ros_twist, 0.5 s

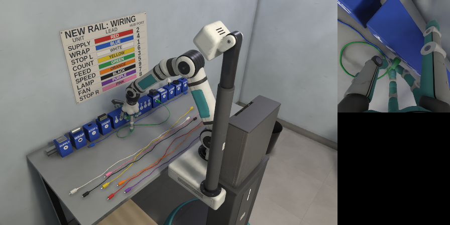R 634 71 63, 37 -4 -93, -17 -99 -3, 10, tips 0 -13 145, 100 -33 140, 5 11 145, -10 10 146, -91 -29 144. Base. Camera -408 812 969, 57 -60 -57, -72 -69 1

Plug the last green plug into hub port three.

twist: {linear: {x: 0.008, y: 0.001, z: 0.000}, angular: {x: 0.00, y: 0.00, z: 0.00}}
gripper: {position: 0.008}
thumb: {thumb_x: 0.000, thumb_y: -0.008, thumb_z: 0.008}
index: {index_x: 0.002, index_y: -0.001, index_z: -0.002}
middle: {middle_x: 0.004, middle_y: 0.007, middle_z: 0.008}
ring: {ring_x: -0.005, ring_y: 0.006, ring_z: 0.007}
little: {little_x: -0.005, little_y: -0.002, little_z: -0.003}
cmd_vel: {linear: {x: 0.000, y: 0.000}, angular: {z: 0.000}}
